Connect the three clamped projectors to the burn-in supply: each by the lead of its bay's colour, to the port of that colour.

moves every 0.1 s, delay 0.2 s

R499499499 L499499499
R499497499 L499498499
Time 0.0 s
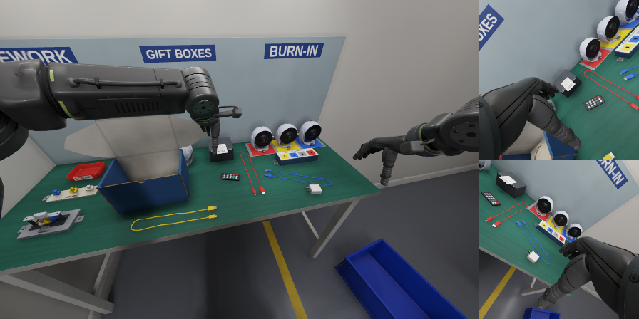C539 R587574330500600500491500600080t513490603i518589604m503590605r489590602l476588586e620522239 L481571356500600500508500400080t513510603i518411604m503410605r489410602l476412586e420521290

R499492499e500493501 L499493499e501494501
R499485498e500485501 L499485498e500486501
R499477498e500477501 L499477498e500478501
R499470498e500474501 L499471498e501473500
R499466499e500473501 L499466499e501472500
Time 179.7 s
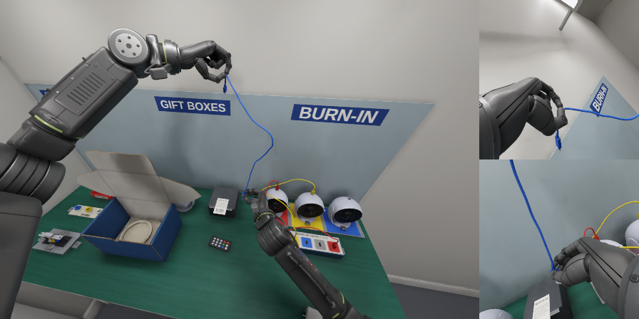C539 R508622345430536562566501575002t513531604i520546605m505545606r492535547l482535543e572633248 L493528362568569526438572471000t515467591i517456592m505462555r492465548l482465544e409551294

R545509473500525501500e488501457 L519562496499503509500e505520503
R544509474499525499500e486499462 L519563496500504509500e507522504
R543510475499525498500e486498466 L518563497500504508500e508522504
R542510475499525497500e486497470 L518563497499504508500
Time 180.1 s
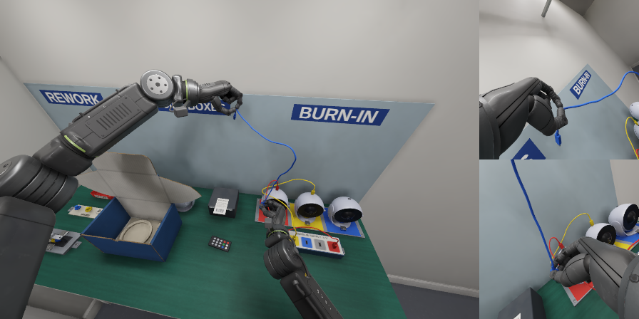C539 R524625336449534579584503554002t513531604i520546605m504545606r492535547l482535543e570634232 L500550362561576523429565472000t515467591i517456592m505462555r492465548l482465544e410558295

R542509475499525496500 L518563497499503509500
R541509476499525495500 L519563496499503509500
R541509476499524494500 L519562496500503509500
R540510477499524493500 L519563496500504509500
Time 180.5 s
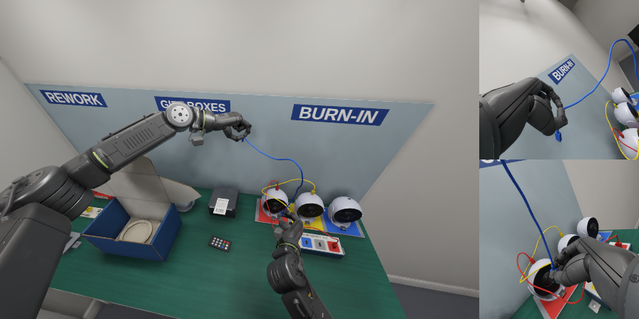C539 R540629329474537589596501528002t513531604i520546605m504545606r492535547l482535543e566633220 L506572361554582520422558475000t515467591i517456592m505462555r492465548l482465544e413565297

R539511478499523492500e482497485 L519562497500503509500e520521505
R534515480498521493500e477498487 L519563497499503509500e521520505
R529519483499518494500e480498490 L518560497499503508500e522519504
R519524489499512496500 L515552497500503507500
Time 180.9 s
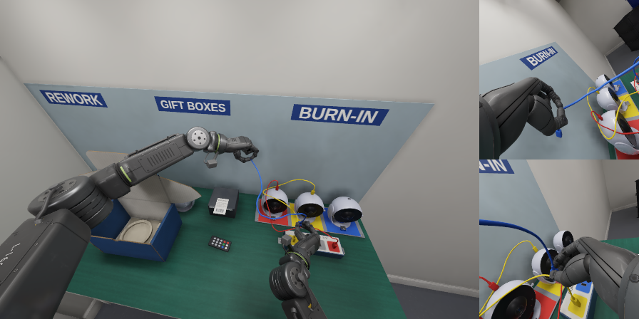C539 R554632321502539592600494501002t514531604i520546605m504545606r492535547l482535543e561632214 L512594360546587517416549478000t515467591i517456592m505462555r492465548l482465544e418573298

R510526494 L512541497500502506500
R504520497 L507524497
L503511498
hold
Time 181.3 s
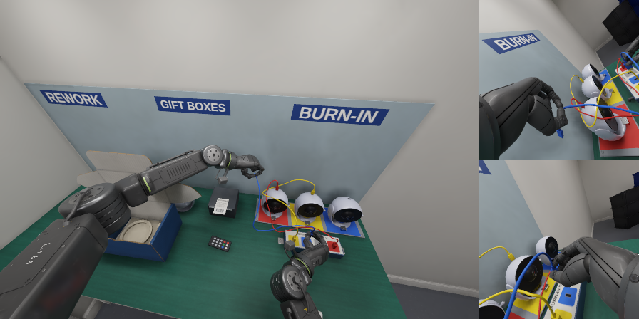C539 R562640317518539590598488485002t514531604i520546605m504545606r492535547l482535543e557631211 L517613360539591515411542481000t515467591i517456592m505462555r492465548l482465544e425579299

hold
L500499499
hold
hold
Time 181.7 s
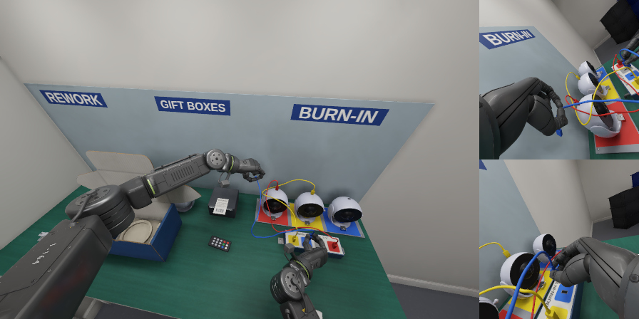C539 R563643317519539590598488485002t514531604i520546605m504545606r492535547l482535543e557631211 L518616359538591515411540481000t515467591i517456592m505462555r492465548l482465544e426581300

hold
R499499499
hold
hold
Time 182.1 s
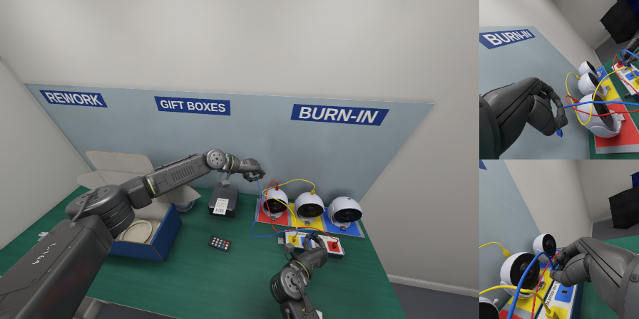C539 R563643317519539590598488485002t514531604i520546605m504545606r492535547l482535543e557631211 L518616359538591515410540481000t515467591i517456592m505462555r492465548l482465544e426580300

R499499499
hold
hold
hold
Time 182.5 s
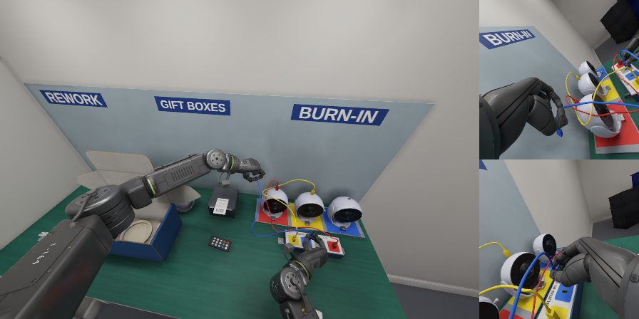C539 R562643317519539590598488485002t514531604i520546605m504545606r492535547l482535543e556631211 L518616359538591515411540481000t515467591i517456592m505462555r492465548l482465544e426580300

hold
hold
R501505500499499498500
R503510502498497497500
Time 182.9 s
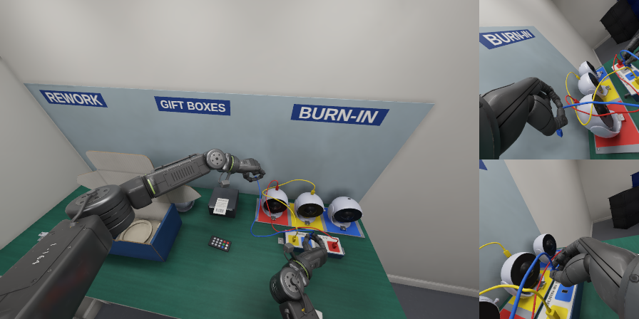C539 R562643317519539590598488485002t514531604i520546605m504545606r492535547l482535543e556631211 L518616359538591515411540481000t515467591i517456592m505462555r492465548l482465544e426580300

R504513502497496495500
R504514502497496495500
R502514501498497497500
R501512500499498498500
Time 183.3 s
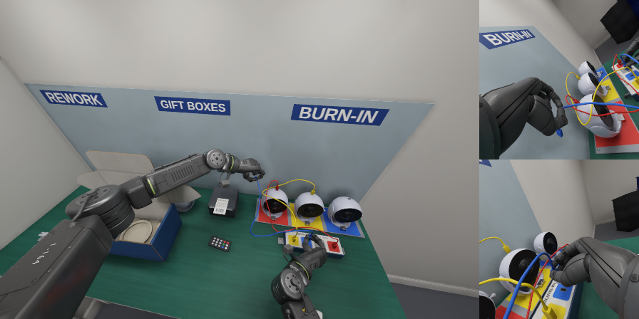C539 R563646318518541590598484488002t514531604i520546605m504545606r492535547l482535543e558631211 L518616359538591515411540481000t515467591i517456592m505462555r492465548l482465544e426580300

R500508500
hold
R500501499
hold
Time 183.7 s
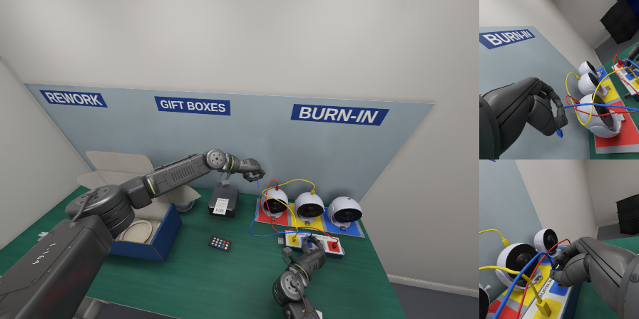C539 R563650318517541590598481490002t514531604i520546605m504545606r492535547l482535543e560631211 L518616359538591515411540481000t515467591i517456592m505462555r492465548l482465544e426580300

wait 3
R500500499
R500501499
R500503499
R500504499
R500504499
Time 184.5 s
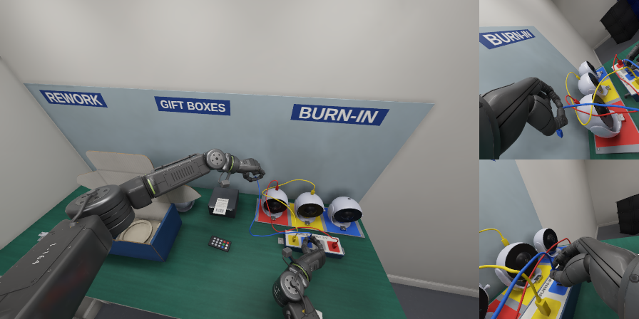C539 R564650318517541589598481490002t514531604i520546605m504545606r492535547l482535543e560631212 L518616359538591515411540481000t515467591i517456592m505462555r492465548l482465544e426580300

hold
hold
hold
R499501500t501521491i498489496m500488494r499501500
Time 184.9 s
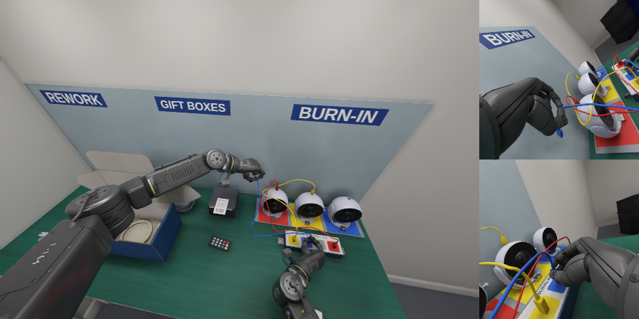C539 R564651318517541590598481490002t514531604i520546605m505545606r492535547l482535543e560631212 L518616360538591515411540481000t515467591i517456592m505462555r492465548l482465544e426580300

R498501500t504536478i496481491m499481487r500501501l500500501
Rt508547461i494473484m497473480
Rt508547460i494474483m496473479r500501500
R498502500500502500500i493473483l500500499
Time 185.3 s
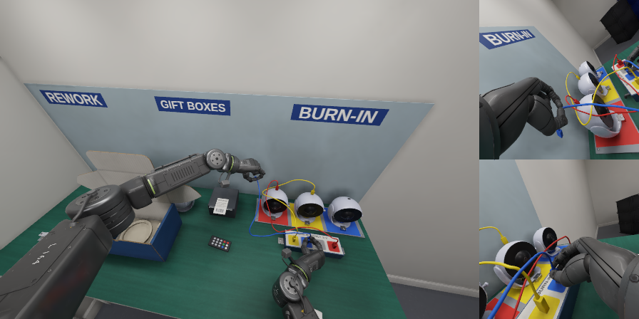C539 R563652318517541590598481490001t514531604i520546605m506545606r491536547l482535543e560631212 L518616360538591515411540481000t515467591i517456592m505462555r492465548l482465544e426581300

R497503500500505500500t508546460
R495504501500508500500m497472479r500500499
R495505501500509501500
R495506501500508501500
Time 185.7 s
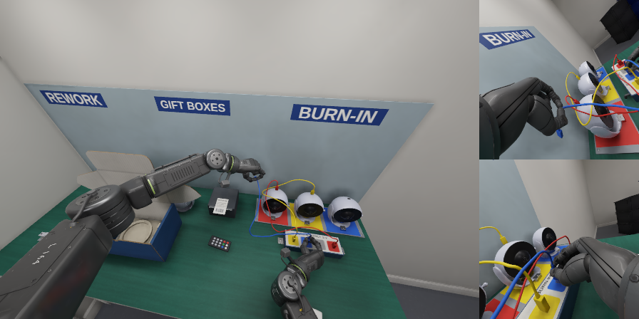C539 R563652319519541589597481488000t515533603i520546605m506545606r492537548l481535543e558632213 L518616360538591515410540481000t515467591i517456592m505462555r492465548l482465544e426581300

R496507501499506501500
R497507501499505501500i492472482m496470477
R497508502499504501500
R498509502
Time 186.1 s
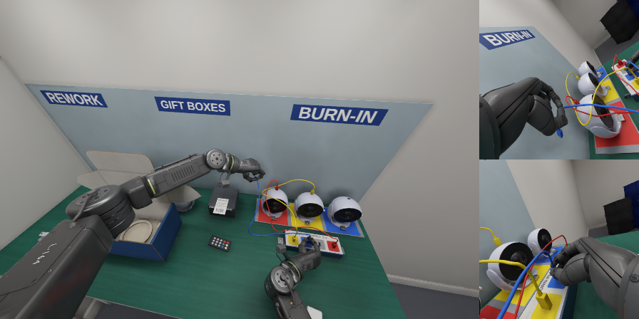C539 R563653319528541587596481479000t515534603i521546605m505546606r492536547l481535543e553633216 L518616360538591515411540481000t515467591i517456592m505462555r492465548l482465544e427581300

R498510502
R498507501
hold
hold
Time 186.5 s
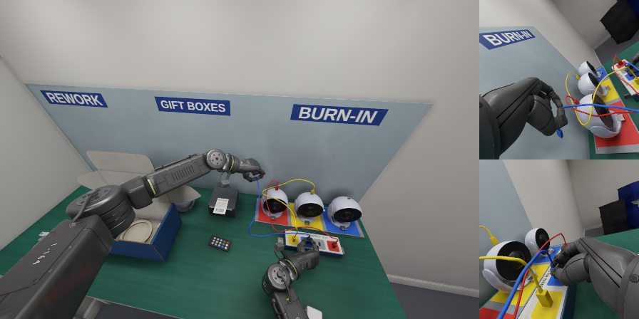C539 R562654319531541586595481475000t515535603i521547606m506547607r492536547l481535543e551633218 L518616360538591515411540481000t515467591i517456592m505462555r492465548l482465544e427581300

hold
R498506501499499501500
R499507501499498501500
R499508500499497501500
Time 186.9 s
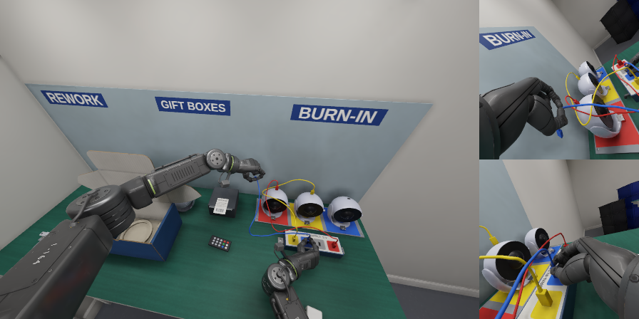C539 R562654319531541586595481475000t516536602i522548606m506547607r492536547l481535543e551633218 L518616360538591515411540481000t515467591i517456592m505462555r492465548l482465544e427581300

R499508500500496501500
Re499499497
R499508501
hold
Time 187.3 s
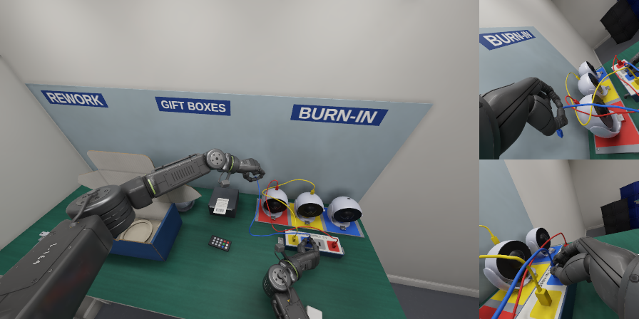C539 R563654319529540587595480477000t516536602i522548606m506548607r492536547l481535543e552633217 L518616360538591515411540481000t515467591i517456592m505462555r492465548l482465544e427581300

hold
hold
R499505501t504540469i492472485m496471480
R500502500t503535476i493476488m496474483
R500499500t501529483i494479491m497477487r500500499
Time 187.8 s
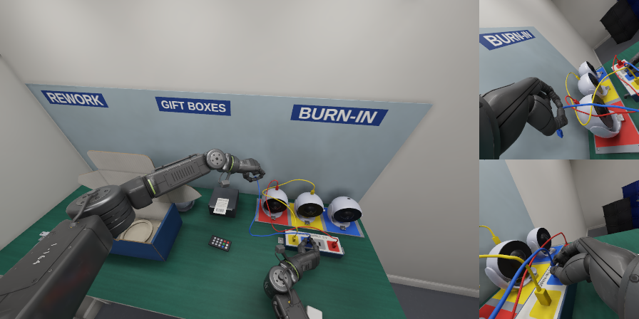C539 R563654320528540587596480478000t517536602i522548606m506547607r492536547l481535543e552633217 L518616360538591515411540481000t515467591i517456592m505462555r492465548l482465544e427581301

R500497500t500524488i495482492m498480489
R500497500t500522490i496484494m498482491
Rt501520491i497485494m498483491
Rt501520492i497486495m499484492
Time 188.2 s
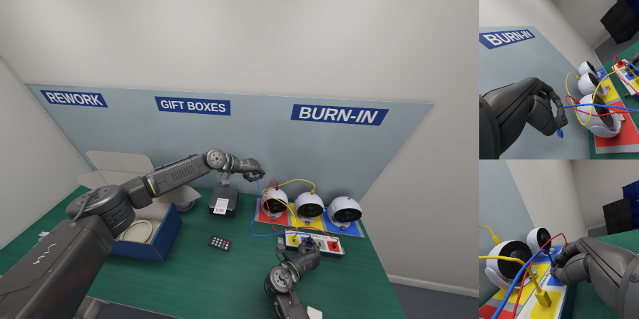C539 R563654319528541587596481479000t515534603i520548606m506547607r492536547l481535542e552633215 L518616360538591515411540481000t515467591i517456592m505462555r492465548l482465544e427581300

Rt501519492i497488495m499485492
Rt501519492m498486493
R499499500500500500500t501519492
Rt501518493
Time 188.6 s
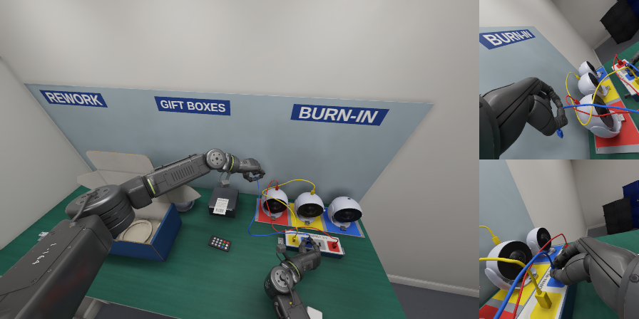C539 R563653319527541587596481479001t514532604i520547606m507546607r492536546l481535542e551633215 L518616360538591515410540481000t515467591i517456592m505462555r492465548l482465544e426580300

hold
Rt501515494i499491496m499488494r500500501l500500501
Rt500505497i500499498m500498496r500498502
Rt499492500i500509500m500509498r500498504l501498504
Rt499488500i500512500m499512498r500498505l501498506
Rt499487501i500512500m500512499
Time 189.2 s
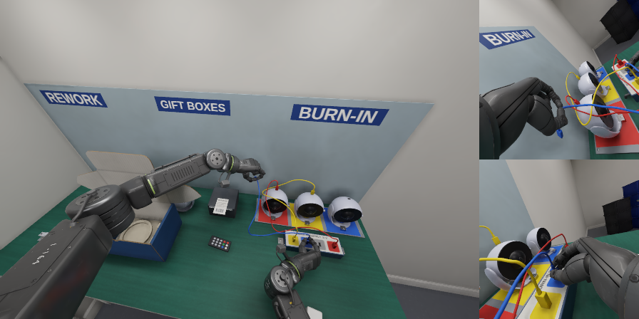C539 R563653318527542587596481479002t514532604i520547606m506547607r492536547l481535543e551633215 L518616360538591515410540481000t515467591i517456592m505462555r492465548l482465544e426580300

Rt500492500i500506499m499507500r500500503
Rt500497500i500502500m500502500r500500502
Rl500500501
Rr500500502
